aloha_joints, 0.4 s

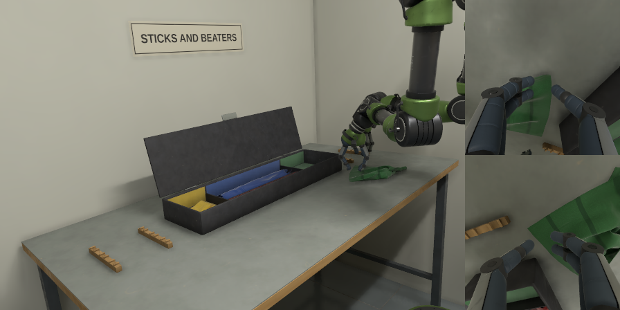R joints 3 -3 103 -4 -60 -168, 510 -242 874, 0 7 -100, -97 23 2, 26, tips 0 -22 146, 12 21 147, -12 21 146. L joints -44 0 99 -35 -81 -110, 421 -28 870, 0 -7 -100, 91 41 -3, 27, tips 0 22 146, 12 -21 147, -12 -21 147. Torso joints 716. Base. Camera -291 1261 1295, 72 -65 -24, -68 -72 -8
[-0.763, -0.005, 1.723, -0.603, -1.411, -1.924, 0.21, 0.000, 0.022, 0.146, 0.012, -0.021, 0.147, -0.012, -0.021, 0.147, 0.057, -0.059, 1.791, -0.068, -1.048, -2.927, 0.20, 0.000, -0.022, 0.146, 0.012, 0.021, 0.147, -0.012, 0.021, 0.146, 0.716, 0.000, 0.000, 0.000]

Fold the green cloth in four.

[-0.787, 0.031, 1.635, -0.617, -1.388, -1.866, 0.21, 0.000, 0.022, 0.146, 0.012, -0.021, 0.147, -0.012, -0.021, 0.147, 0.055, -0.056, 1.727, -0.066, -0.987, -2.929, 0.21, 0.000, -0.022, 0.146, 0.012, 0.021, 0.147, -0.012, 0.021, 0.147, 0.716, 0.000, 0.000, 0.000]
